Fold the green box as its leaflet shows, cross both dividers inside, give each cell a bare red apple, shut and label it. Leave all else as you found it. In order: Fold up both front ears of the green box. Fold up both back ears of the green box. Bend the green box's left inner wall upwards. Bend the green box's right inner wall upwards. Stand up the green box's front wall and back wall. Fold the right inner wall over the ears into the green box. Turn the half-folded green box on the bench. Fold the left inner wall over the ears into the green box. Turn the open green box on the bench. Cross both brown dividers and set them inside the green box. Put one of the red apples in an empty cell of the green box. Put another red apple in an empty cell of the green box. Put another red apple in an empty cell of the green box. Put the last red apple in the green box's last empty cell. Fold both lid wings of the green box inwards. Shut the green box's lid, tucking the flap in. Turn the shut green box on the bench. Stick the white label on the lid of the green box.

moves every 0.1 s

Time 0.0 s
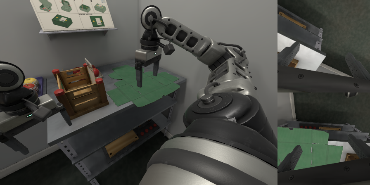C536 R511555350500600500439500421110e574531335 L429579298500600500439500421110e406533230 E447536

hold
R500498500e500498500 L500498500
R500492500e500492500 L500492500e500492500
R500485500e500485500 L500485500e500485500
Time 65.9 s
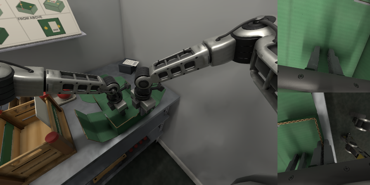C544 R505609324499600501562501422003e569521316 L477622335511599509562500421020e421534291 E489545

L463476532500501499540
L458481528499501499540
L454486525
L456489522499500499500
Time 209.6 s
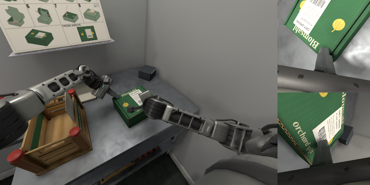C541 R509601351490561579456426551000e583586292 L471602357557580518456548424000e427546278 E476541

R506467524500503500500e493489519 L497476499500500500508
R509473537500506500515e490489520 L496475499500500500514
R510477544500507500500 L492473499
R511478546500507500515 L489471498500500500519
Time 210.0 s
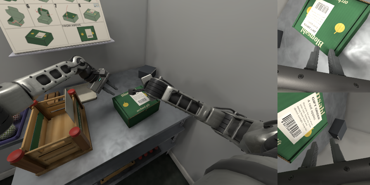C541 R513588365495561579460426554030e579582301 L469592357557580518456548424022e422541277 E476541

R511478547500507500500 L487469497
R512478547500507500515 L487469496500500500519
R512478547500507500500e486483521 L487469496
R510479543500506500500 L488471497
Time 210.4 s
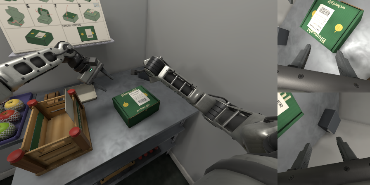C541 R518579386504561579466427559060e572576310 L463578355556581518456548424060e416534275 E476541

R506487527 L492482498
R503496509
L500499500
R500500500
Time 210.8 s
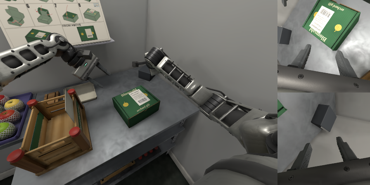C541 R520576393506561579468427560060e570573313 L461573355557580518456548424060e415532274 E476541

hold
L500501500
hold
hold
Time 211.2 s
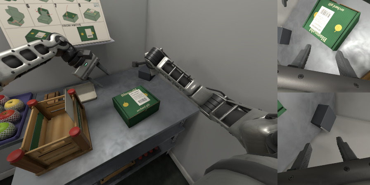C541 R520576393506561579467426559060e570573313 L461573355557580518456548424060e415532274 E476541

hold
hold
hold
hold
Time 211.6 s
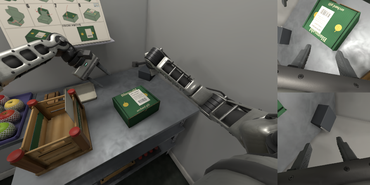C541 R520576393506561579467426559060e570573312 L461573355557580518456548424060e415532274 E476541

done
